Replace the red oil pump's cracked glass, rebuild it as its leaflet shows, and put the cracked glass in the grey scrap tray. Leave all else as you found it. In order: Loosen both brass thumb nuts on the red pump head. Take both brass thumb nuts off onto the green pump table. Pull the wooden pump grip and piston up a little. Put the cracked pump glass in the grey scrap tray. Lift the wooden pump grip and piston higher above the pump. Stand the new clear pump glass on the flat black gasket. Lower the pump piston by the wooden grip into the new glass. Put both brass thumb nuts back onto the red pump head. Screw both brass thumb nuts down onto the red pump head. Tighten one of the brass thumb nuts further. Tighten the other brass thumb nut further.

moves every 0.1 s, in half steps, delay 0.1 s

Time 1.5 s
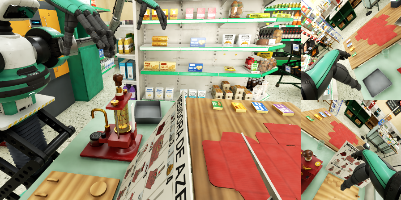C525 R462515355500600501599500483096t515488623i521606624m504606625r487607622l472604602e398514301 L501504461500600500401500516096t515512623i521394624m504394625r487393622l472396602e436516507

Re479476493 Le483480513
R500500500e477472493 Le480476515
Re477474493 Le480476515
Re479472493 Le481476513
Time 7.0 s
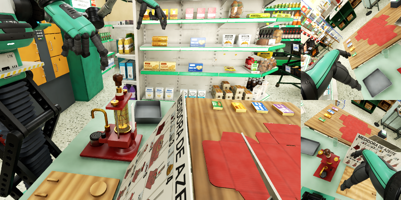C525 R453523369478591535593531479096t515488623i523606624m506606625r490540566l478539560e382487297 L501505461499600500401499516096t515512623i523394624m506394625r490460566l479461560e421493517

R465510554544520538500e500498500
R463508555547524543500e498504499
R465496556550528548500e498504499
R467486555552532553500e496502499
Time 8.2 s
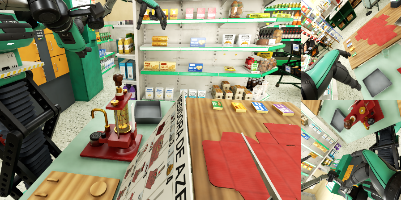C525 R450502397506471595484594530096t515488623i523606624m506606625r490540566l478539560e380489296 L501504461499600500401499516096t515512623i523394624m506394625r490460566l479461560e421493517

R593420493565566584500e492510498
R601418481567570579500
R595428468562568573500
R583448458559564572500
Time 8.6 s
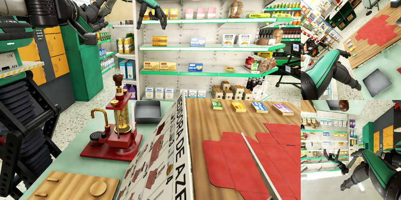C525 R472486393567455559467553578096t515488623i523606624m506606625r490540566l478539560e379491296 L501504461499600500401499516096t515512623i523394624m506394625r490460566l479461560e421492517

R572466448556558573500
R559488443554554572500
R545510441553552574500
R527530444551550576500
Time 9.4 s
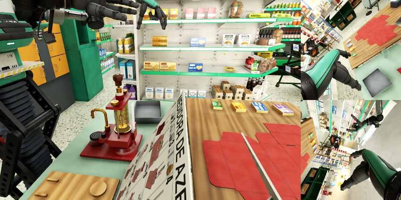C525 R485497369591539487525474593096t515488623i523606624m506606625r490540566l478539560e375497295 L501504461499600500401499516096t515512623i523394624m506394625r490460566l479461560e421492517

R456554467535538566500e494512500
R449544469534538564500e494510500
R447534468533538561500e494510500
R447522468532536555500e492508499
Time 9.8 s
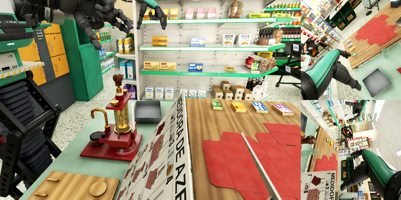C525 R473509362559578482561471574096t515488623i523606624m506606625r490540566l478539560e373499295 L501504461499600500401499516096t515512623i523394624m506394625r490460566l479461560e421493517

R447512468530536550500e492510499
R447506468527534545500e495510503
R450500473522532541500e494506498
R453498476520528536500e496506501
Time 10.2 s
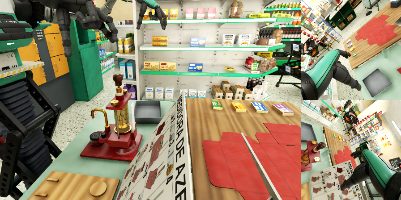C525 R461512356527596489584482551096t515488623i523606624m506606625r490540566l478539560e371501295 L501505461499600500401499516096t515512623i523394624m506394625r490460566l479461560e421493517

R456496479517524531500e494508500
R461498483513520525500e496508501
R466498487510516522500e497506501
R474496489506512519500e500502500
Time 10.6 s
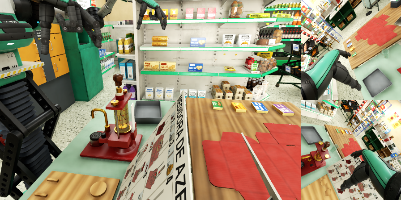C525 R452512353507600497593494536096t515488623i523606624m506606625r490540566l478539560e370502294 L501505461499600500401499516096t515512623i523394624m506394625r490460566l479461560e421493517

R482496492504510514500
R487498496504506508500
R494498498
hold
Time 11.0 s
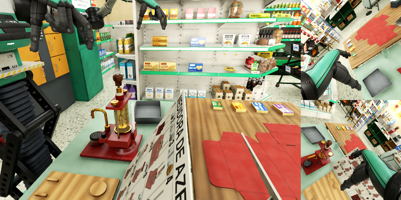C525 R449511352500600500595499532096t515488623i523606624m506606625r490540566l478539560e369502294 L501505461499600500401499516096t515512623i523394624m506394625r490460566l479461560e421493517

R501500498499500502500
hold
Ri500498501 Li501502501
R508508502t500506501i500491501m500494500 L494504492500496500500t500494501i501509501m500506500
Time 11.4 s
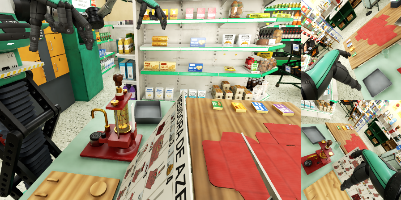C525 R449511352500600500595500532096t515488623i523605624m506606625r490540566l478539560e369502294 L501504461499600500401499516096t515512623i523395624m506394625r490460566l479461560e421493517

R517522506t500511501i500486501m500488500 L484512478500492500500t500489501i500514501m500512500
R530546510t500511501i501488500m500488500 L469526454500486500500t500489501i500512500m500512500
R544572514t500512500i501490500m500488500 L455538431500478500500t500488500i500510500m500512500
R549588518t500513500i500489500m500488500 L443552410500472500500t500487500i500511500m500512500
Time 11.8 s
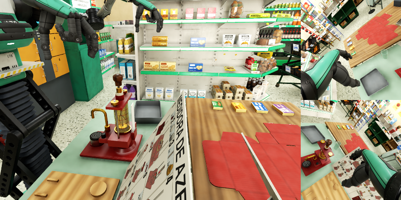C525 R454520354499600500595501532076t515500624i524590625m506593625r490540566l478539560e372506297 L495509452500600500400500506076t515500624i524410625m506407625r490460566l479461560e422495515

R546592519t500513500i500488500m500488500 L434558398500468500500t500487500i500512500m500512500e529524451
R538592519t500513500i500490500m500488500 L432564393500464500500t500487500i500510500m500512500e534530435
R529590520499502497500t500507500i500498500m500497500r500501499 L432568393500462500500t500493500i500502500m500503500r500500499l500500499e537532420
R520588521t501524496i499490498m500489497r500500497l501500498 L441574403499466502500t502476496i499510498m500511497r500500497l500500497
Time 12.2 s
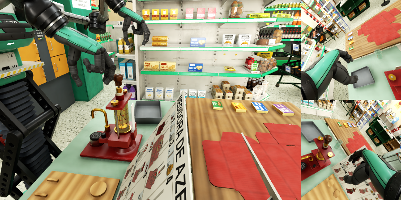C525 R463539357499600500595501532048t515516624i524578626m506579625r490540566l478539560e375513301 L481522431500600500402500481048t515485624i524422626m506421625r490460566l479461560e428501503

R516586522t500501500i500499500m501497500r500501500l501500500 L455576420499474502500t500499500i500501500m500503500r500499500l500501500
R510574520t501509499i500493499m500493499r500500499l500500499 L470580438500484500500t500491499i500507499m500507499r500499500l501500500
R507556517t500490502i501503501m500502502r500500501l500500501 L483584450500492500500t499510502i501497501m500498502r500500502l500500501
R503532509t500494501m500502501 L492586461
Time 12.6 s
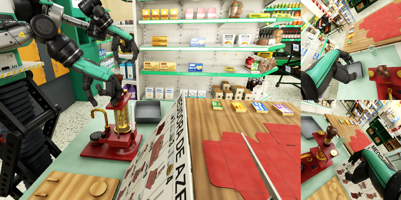C525 R465554361500600500595501531034t516524624i524573625m506573625r490540565l479539559e375519305 L474539417500600500405500468034t515476624i524428625m506427625r490460566l479461559e430510490

R501514504r500500501 L498586468
L500574475e495522484
L501558484
L501534490
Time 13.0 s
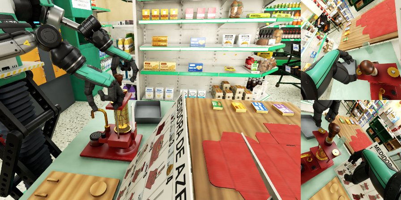C525 R466557362500600500595500531043t515518625i524576626m506576626r490540566l479539560e375520305 L474554411500600500405500468043t515483625i524424626m506424626r490460566l478461559e429515486

hold
hold
hold
hold
L500500500500504500500
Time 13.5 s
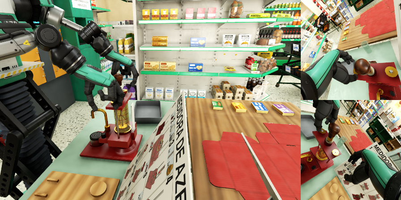C525 R466556362500600500595500531043t515518625i524576626m506576626r490540566l479539560e375520305 L474556411500600500405500468043t515483625i524424626m506424626r490460566l478461559e428516486

L500502500502518501500
L498502499502534501500
L498502499500548500500
L496502499498558499500
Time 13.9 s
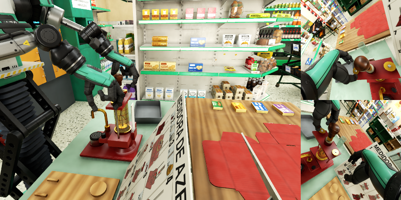C525 R466556362500600500595500531043t515518625i524576626m506576626r490540566l479539560e375520305 L474557410500600501401500489043t515483625i524424626m506424626r490460566l478461559e428515491

L496504499498562499500
L498504499500562500500e488480551
L498504499500562500500
L499504497498562499500
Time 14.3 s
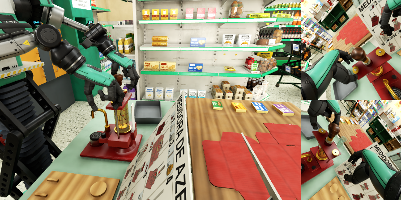C525 R466556362500600500595500531043t515518625i524576626m506576626r490540566l479539560e375520305 L473557410500600501405500533043t515483625i524424626m506424626r490460566l478461559e425511500

L497508497497556501500
R500500500 L496512499499544502500
L498522499500526500500
L498528499
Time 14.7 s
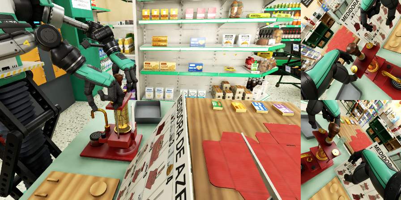C525 R466556362500600499595500531043t515518625i524576626m506576626r490540566l479539560e375520305 L473560410500600501420499561043t515483625i524424626m506424626r490460566l478461559e423510505

L498520499
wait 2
L500500500
L501500498t500494500i500504500m500504500
Lt500489500i500509500m500509500
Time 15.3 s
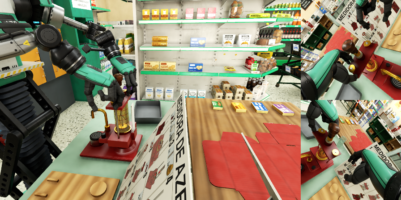C525 R466556362500600500595500531043t515518625i524576626m506576626r490540566l479539560e375520305 L472563410500600500421500561043t515483625i524424626m506424626r490460566l478461559e423511504

Lt500486500i500513500m500513500
Lt500487500i500513500m501513500
Lt501490497i499504499m500504498r500500499
L502502501498500499500t503472489i498509496m500509494r500500497l501500498
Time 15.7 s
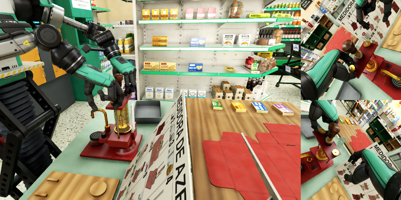C525 R465556362500600499595500531043t515518625i524576626m506576626r490540566l479539560e375520305 L472563410500600501421500561021t515474626i524438626m506437626r490460566l478461559e423511504

Lt506456477i497516492m499517489
Lt507453474i497520491m499520489r500500497l501500497
Lt507452473i496522490m498523488r500500497
L505498497r500500497l501500498
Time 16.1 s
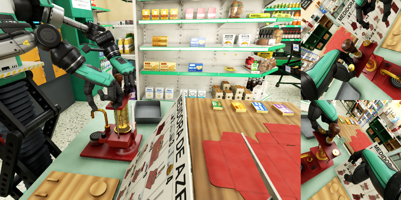C525 R465556362500600499595500531043t515518625i524576626m506576626r490540566l479539560e375520305 L472563410500600500421500561017t515470624i524439624m507437624r490460563l479461557e423511505

L505498497500496500500r500500497l500500498
L508498502500484500500t509452472i502522490r500500497l500500498
L507498504501470498500
L506498502501458498500t509451471i499520491r500499497l500499498e506508481
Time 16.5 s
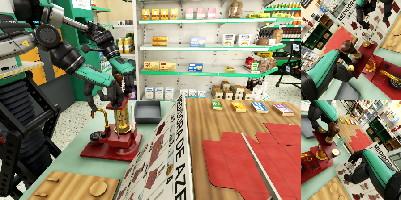C525 R465556362500600500595500531043t515518625i524576626m506576626r490540566l479539560e375520305 L472563409499600500417499556016t513471624i525442623m510437624r490460560l479461554e423512504

L506500500500452500500i493512495m495524487
L508500501500448500500t511453473m494525487l500499498
L511500506501446498500t516453473i497515494r500499499
L512498508501446498500
